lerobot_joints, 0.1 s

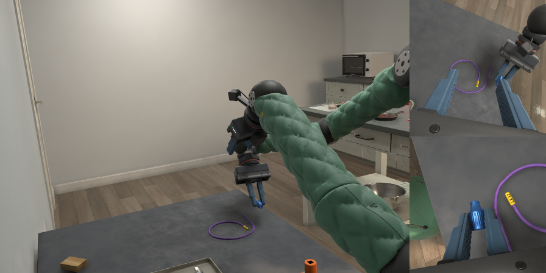R joints 17 58 -27 120 -89 77 -57, 591 -275 69, -5 62 -79, 100 8 0, 18. L joints 64 29 -62 121 67 -67 -162, 664 -125 298, 22 -69 -69, -92 -39 9, 50. Torso joints 726. Base. Camera 830 899 572, -7 -97 -23, -99 9 -8
{"right_j1.pos": 17.2, "right_j2.pos": 58.0, "right_j3.pos": -27.0, "right_j4.pos": 119.6, "right_j5.pos": -88.8, "right_j6.pos": 76.8, "right_j7.pos": -56.7, "right_grip.pos": 16, "left_j1.pos": 63.7, "left_j2.pos": 28.8, "left_j3.pos": -61.8, "left_j4.pos": 120.5, "left_j5.pos": 67.3, "left_j6.pos": -67.4, "left_j7.pos": -161.7, "left_grip.pos": 46, "t1.pos": 726.1, "forward.pos": 0.0, "left.pos": 0.0, "turn_left.pos": 0.0}

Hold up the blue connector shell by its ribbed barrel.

{"right_j1.pos": 18.6, "right_j2.pos": 58.3, "right_j3.pos": -26.7, "right_j4.pos": 115.7, "right_j5.pos": -85.6, "right_j6.pos": 81.3, "right_j7.pos": -64.8, "right_grip.pos": 0, "left_j1.pos": 62.3, "left_j2.pos": 26.2, "left_j3.pos": -65.2, "left_j4.pos": 118.3, "left_j5.pos": 67.4, "left_j6.pos": -65.7, "left_j7.pos": -167.9, "left_grip.pos": 46, "t1.pos": 725.7, "forward.pos": 0.0, "left.pos": 0.0, "turn_left.pos": 0.0}
